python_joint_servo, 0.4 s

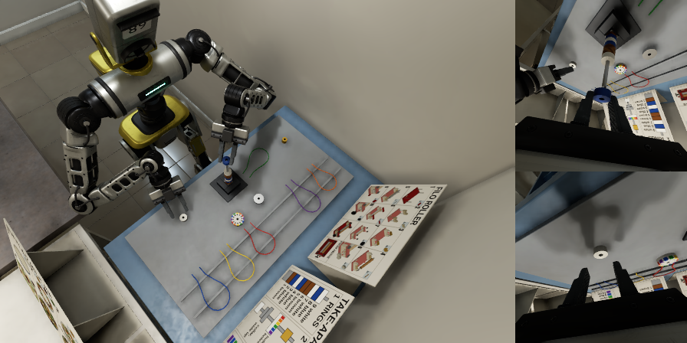R joints 17 35 -42 140 4 -108 64, 377 -187 68, 60 -16 -79, 26 97 0, 42. L joints 55 25 -38 124 65 -98 14, 409 24 226, 31 -53 -79, 86 51 0, 27. Torso joints 463. Base. Camera 734 -232 984, -26 35 -90, 72 69 6
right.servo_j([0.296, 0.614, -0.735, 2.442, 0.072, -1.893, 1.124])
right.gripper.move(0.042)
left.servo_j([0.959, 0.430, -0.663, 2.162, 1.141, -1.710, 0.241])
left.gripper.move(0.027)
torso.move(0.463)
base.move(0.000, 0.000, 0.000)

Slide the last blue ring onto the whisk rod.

right.servo_j([0.270, 0.624, -0.744, 2.383, 0.051, -1.811, 1.130])
left.servo_j([0.842, 0.474, -0.709, 2.179, 1.054, -1.615, 0.188])
left.gripper.move(0.000)
